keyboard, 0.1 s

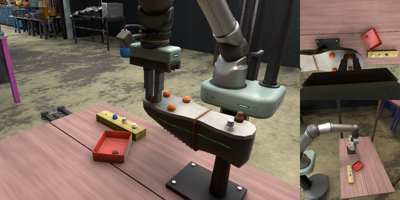R 12 213 517, 0 100 0, -79 0 62, 15. Base. Camera 430, 1 40 92, 100 -2 0

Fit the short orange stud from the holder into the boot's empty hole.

> e11 x15
